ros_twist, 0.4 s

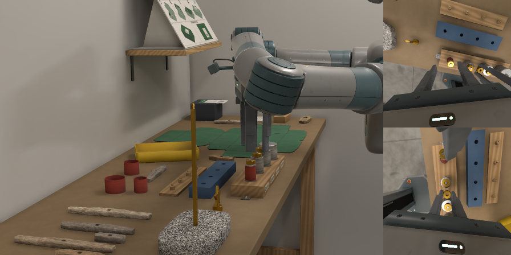R 407 165 894, 0 12 -99, 98 -21 -3, 25. L 407 301 935, 0 -2 -100, 37 -93 2, 67. Base. Camera 47 1859 1290, 31 -93 -19, -95 -31 -2

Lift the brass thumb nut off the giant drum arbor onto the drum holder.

right_twist: {linear: {x: -0.001, y: 0.001, z: -0.052}, angular: {x: 0.00, y: -0.01, z: -0.01}}
right_gripper: {position: 0.035}
left_twist: {linear: {x: 0.000, y: 0.000, z: 0.000}, angular: {x: 0.00, y: 0.00, z: 0.00}}
left_gripper: {position: 0.067}
cmd_vel: {linear: {x: 0.000, y: -0.001}, angular: {z: 0.000}}
